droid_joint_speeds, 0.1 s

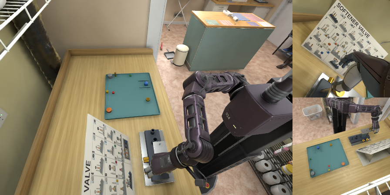R joints 109 -10 -101 68 76 -77 82, 545 180 160, 0 0 -100, 100 -2 0, 49, tips 11 6 104, 20 68 105, 6 68 105, -8 34 55, -18 33 50. Torso joints 752. Base. Camera 656 282 723, -17 -63 -76, -98 16 9

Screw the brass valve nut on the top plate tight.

[0.01, 0.18, 0.00, 0.22, -0.03, 0.00, 0.05, 0.55, 0.000, 0.000, 0.000, 0.000, 0.000, 0.000, 0.000, 0.000, 0.000, 0.000, 0.000, 0.000, 0.000, 0.000, 0.000, 0.000, 0.000, 0.000, 0.00]
